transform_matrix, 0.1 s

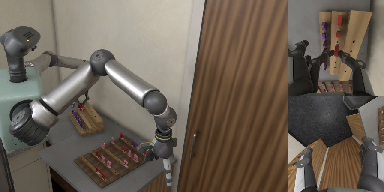R 501 -451 1297, 0 0 -100, 0 100 0, 126, tips 0 -75 145, 23 74 147, 0 74 147, -23 74 147. L 430 679 1005, -7 -1 -100, 99 13 -7, 5, tips 0 13 144, 23 -78 145, 0 -10 146, -23 -79 145. Base. Camera 101 -1130 2006, 38 81 -45, 92 -40 5
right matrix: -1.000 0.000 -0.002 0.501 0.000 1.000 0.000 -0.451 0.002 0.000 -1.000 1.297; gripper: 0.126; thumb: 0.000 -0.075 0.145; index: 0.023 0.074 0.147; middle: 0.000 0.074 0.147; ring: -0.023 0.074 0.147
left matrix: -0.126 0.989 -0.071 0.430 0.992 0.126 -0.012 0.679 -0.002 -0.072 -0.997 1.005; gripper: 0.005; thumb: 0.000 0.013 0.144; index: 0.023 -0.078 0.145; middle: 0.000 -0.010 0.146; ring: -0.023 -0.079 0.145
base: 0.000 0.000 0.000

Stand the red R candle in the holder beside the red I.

right matrix: -1.000 0.000 -0.002 0.501 0.000 1.000 0.001 -0.451 0.002 0.001 -1.000 1.297
left matrix: -0.127 0.990 -0.069 0.431 0.992 0.127 -0.005 0.683 0.004 -0.069 -0.998 0.995; gripper: 0.000; thumb: 0.000 0.005 0.141; index: 0.023 -0.078 0.144; middle: 0.000 0.004 0.140
